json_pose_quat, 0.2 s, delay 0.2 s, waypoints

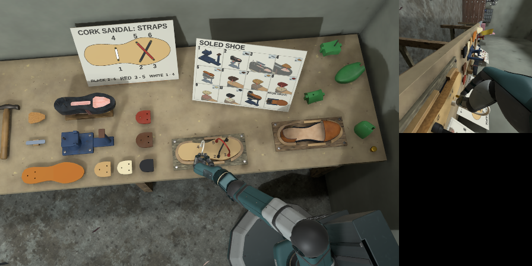R 268 -523 71, -24 -76 -61, 93 -37 9, 0, tips 17 36 124, 16 57 125, 7 46 63. Base. Camera 394 -233 1482, -10 -26 -96, -93 36 0
{"arm": {"position": [0.268, -0.523, 0.071], "rotation": [0.282, 0.753, 0.487, -0.341], "gripper": 0.000, "thumb": [0.017, 0.036, 0.124], "index": [0.016, 0.057, 0.125], "middle": [0.007, 0.046, 0.063]}, "base": [0.000, 0.000, 0.000]}

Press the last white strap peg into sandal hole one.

{"arm": {"position": [0.267, -0.524, 0.068], "rotation": [0.282, 0.754, 0.487, -0.339], "thumb": [0.022, 0.067, 0.109], "index": [0.022, 0.027, 0.110], "middle": [0.007, 0.045, 0.063]}}
